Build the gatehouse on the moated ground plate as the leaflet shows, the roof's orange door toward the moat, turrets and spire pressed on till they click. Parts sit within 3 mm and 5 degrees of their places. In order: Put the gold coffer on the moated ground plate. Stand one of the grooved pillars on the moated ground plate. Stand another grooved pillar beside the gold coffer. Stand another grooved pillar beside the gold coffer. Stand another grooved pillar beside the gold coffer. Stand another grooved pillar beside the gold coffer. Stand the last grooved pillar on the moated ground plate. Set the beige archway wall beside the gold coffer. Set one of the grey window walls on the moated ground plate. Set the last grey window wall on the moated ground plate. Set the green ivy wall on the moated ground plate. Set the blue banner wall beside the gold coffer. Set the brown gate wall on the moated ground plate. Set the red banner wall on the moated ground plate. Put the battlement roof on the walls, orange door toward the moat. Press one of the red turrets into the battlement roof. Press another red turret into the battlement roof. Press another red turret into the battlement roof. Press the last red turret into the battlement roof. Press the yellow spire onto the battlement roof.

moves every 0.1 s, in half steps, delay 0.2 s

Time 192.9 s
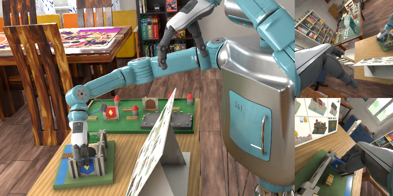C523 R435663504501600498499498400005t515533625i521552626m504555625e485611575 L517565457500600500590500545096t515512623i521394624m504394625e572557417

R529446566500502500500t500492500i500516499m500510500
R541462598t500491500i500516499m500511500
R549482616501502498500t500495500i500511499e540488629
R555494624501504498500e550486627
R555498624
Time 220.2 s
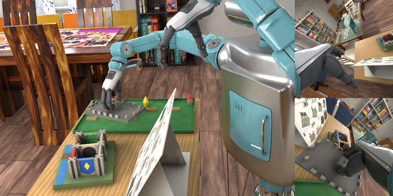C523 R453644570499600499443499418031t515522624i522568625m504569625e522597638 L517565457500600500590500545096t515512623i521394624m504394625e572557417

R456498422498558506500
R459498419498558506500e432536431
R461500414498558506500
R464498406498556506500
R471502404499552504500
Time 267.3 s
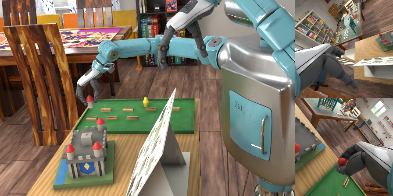C523 R428643580500600500401500488021t515526624i524563626m506561625e509605629 L517565457500600500590500545096t515512623i521394624m504394625e572557417

R475510399
R480516425
R490524458
R497526486
R500518500
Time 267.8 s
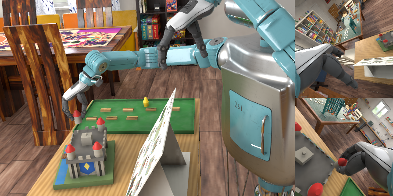C523 R421644551501600498401500488021t515526624i524563626m506561625e494611608 L517565456500600500590500545096t515512623i521394624m504394625e572557417

R499508502500500500500
R500504500
R500504500
R500504500
hold
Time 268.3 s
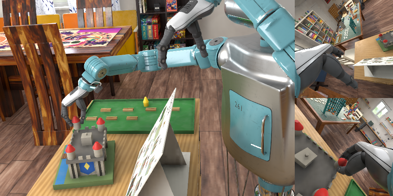C523 R420648550500600499401500488021t515526624i524563626m506561625e493612607 L517565457500600500590500545096t515512623i521394624m504394625e572557417

R500502500
hold
hold
hold
R502502501499500502500
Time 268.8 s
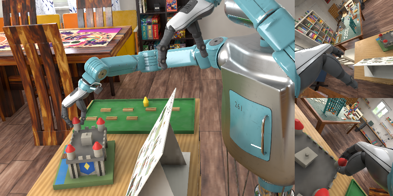C523 R420649550500600499401500488021t515526624i524563626m506561625e493613607 L517565457500600500590500545096t515512623i521394624m504394625e572557417

R501504503498500506500
R501508503495500507500
R502510501
R500510500
R500512500
R500512500
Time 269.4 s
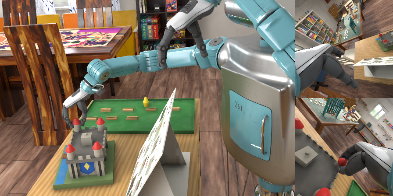C523 R421651550497600496401496488021t515526624i524563626m506561625e495614609 L517565457500600500590500545096t515512623i521394624m504394625e572557417

R500512500
R500510500
hold
hold
hold
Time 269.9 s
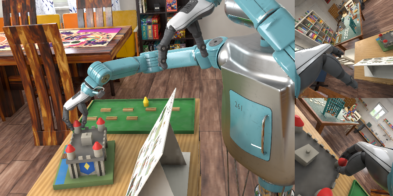C523 R420653550496600496401496488021t515526624i524563626m506561625e495614609 L517565457500600500590500545096t515512623i521394624m504394625e572557417

R500504500t500504499i499497499m500499499
R500500500t500500501i500500501m500499500
Rt500499500i500501500m500501500
Rt500499500i500502500m500502500
Rt500498499i500502499m500503500
Rt500497500i500503500m500503500
Rt500492500i500511499m500511500
Rt501488500i500515499m500515500
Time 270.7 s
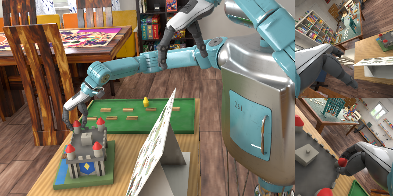C523 R420653550497600496401496488025t514524624i524565626m506563625e495614609 L517565457500600500590500545096t515512623i521394624m504394625e572557417

Rt501484500i500517499m500518500
R500496500t501486500i499514500m500516500
R500482500t500492500m500510500
R502466505t500498500
R510456531500498500500i500501500
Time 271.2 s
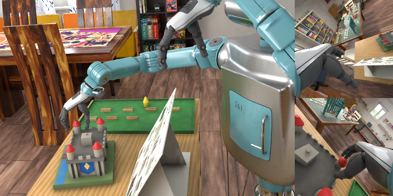C523 R420653550497600496401496488062t515507624i524584625m506584625e495614609 L517565457500600500590500545096t515512623i521394624m504394625e572557417

R521456565500494500500
R533472597501490498500
R543490616501488498500
R551500623503486499500
R556500622503484499500
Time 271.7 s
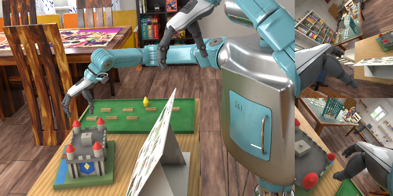C523 R425643563497600497401496484068t515505624i524588625m506588625e501609619 L517565457500600500590500545096t515512623i521394624m504394625e572557417

R559498619501482498500
R564500617501480498500e598440557
R569500614501480498500e599442542
R572500613501482498500e599450532
R575500610503482497500e592462523
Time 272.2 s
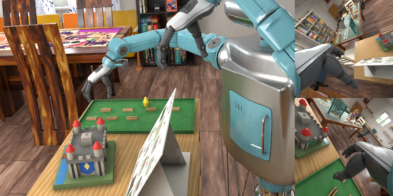C523 R440643595498600498405497469068t515505624i524588625m506588625e526594641 L517565457500600500590500545096t515512623i521394624m504394625e572557417

R578500607501480498500e588480517
R584504603501480498500e587492512
R588512598501482496500e582506508
R589522594503482497500
R589536588503484499500
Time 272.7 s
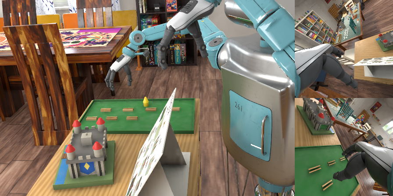C523 R460643625498600499412498453068t515505624i524588625m506588625e552586647 L517565457500600500590500545096t515512623i521394624m504394625e572557417

R575552570501486498500
R556566550501488498500
R532566529
R513556511
R503536503501498498500
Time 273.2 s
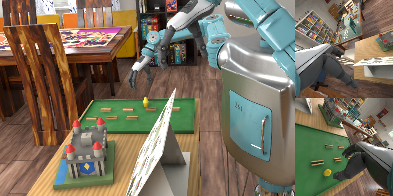C523 R481655646499600499419499441068t515505624i524588625m506588625e567592648 L517565457500600500590500545096t515512623i521394624m504394625e572557417

R499518502
R498508499
R501504498
R501504498
R500504500
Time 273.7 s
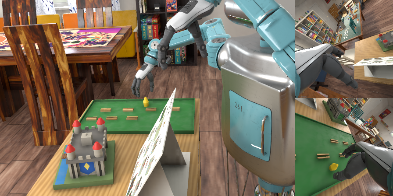C523 R483663647500600500420500440068t515505624i524588625m506588625e566596648 L517565457500600500590500545096t515512623i521394624m504394625e572557417

hold
hold
hold
R500520500t500505500i500495500m500494500
R502542501t500511500i500489500m500489500
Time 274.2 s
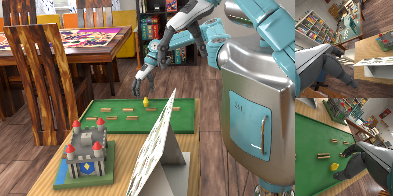C523 R483664647500600500420500440068t515505624i524588625m506588625e566596648 L517565457500600500590500545096t515512623i521394624m504394625e572557417

R499554502t500512500i500488500m500488500
R499554502t500511500i500488500m500488500
R500538500t500510500i500488500m500488500
R502520501t500509500i500488500m500488500
R500508500502500501500t500510500i500487500m500488500
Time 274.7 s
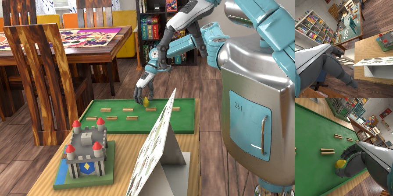C523 R483676647500600499420500440040t515518625i524573626m506573625e564600648 L517565457500600500590500545096t515512623i521394624m504394625e572557417

Rt500511500i500494500m500495500
R500500500t500510500i500495500m500495500
Rt500501499i500498499m500499499
Rt501504498i499494498m500497498
Rt501506497m500496497
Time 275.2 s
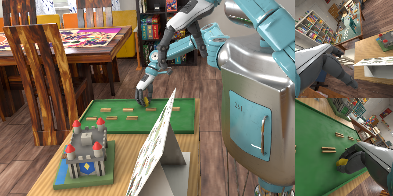C523 R483677647500600500420500440018t515529625i524563626m506562626e564601648 L517565457500600500590500545096t515512623i521394624m504394625e572557417

Rt501506498i499496498m500498499
Rt501508498i499494499m500497500
hold
hold
hold
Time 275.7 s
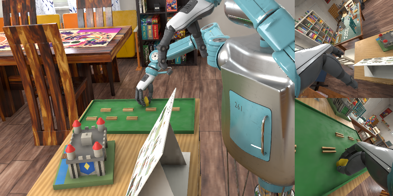C523 R483677647500600500420500440017t515528624i524561626m506560625e564601648 L517565457500600500590500545096t515512623i521394624m504394625e572557417

hold
R500480500t502507499
R499456497t502506499i499495498m500498499
R495426485500498500500
R489402473500496500500t501506499
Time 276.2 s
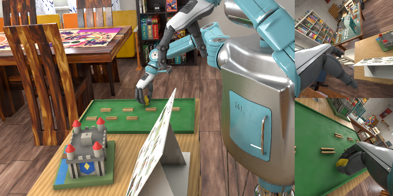C523 R483674647500600500420500440017t515528624i524560626m506560625e564600648 L517565457500600500590500545096t515512623i521394624m504394625e572557417

R478396449498494499500i499496499m500499500
R469402427498494499500t501507499
R459418407498494499500t501508498
R455436394498494499500i499494498m500498499
R452452385498492499500
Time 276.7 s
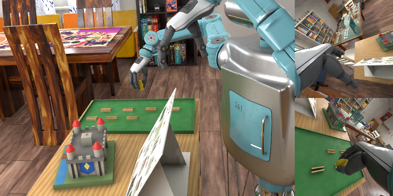C523 R478649634500600500423500437018t515528625i524561626m507560625e565591648 L517565457500600500590500545096t515512623i521394624m504394625e572557417

R449462382500492500500t501506499i499495498
R448472379499492502500t501505499m500499500
R448482379497492501500
R449488377497492501500i500496499
R447492377497492501500t501506499
